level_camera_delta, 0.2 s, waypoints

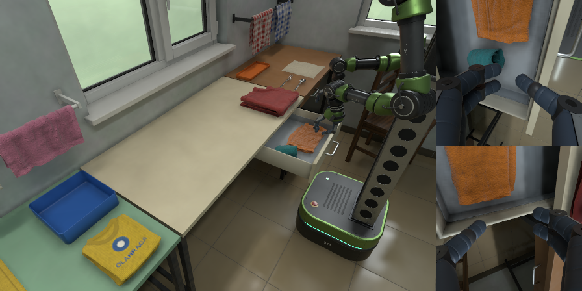R 597 779 1362, -33 92 22, -75 -40 52, 59, tips 0 -38 146, 12 37 147, -12 37 146. L 506 791 1101, -29 94 20, 77 35 -54, 17, tips 0 16 143, 12 -18 145, -12 -18 145. Base. Camera 979, -2 62 78, 100 3 0

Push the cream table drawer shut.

R515480500506500507510t500494500i500506500m500506500 L540510450502500502494t500496500i500505499m500505499 B500500500
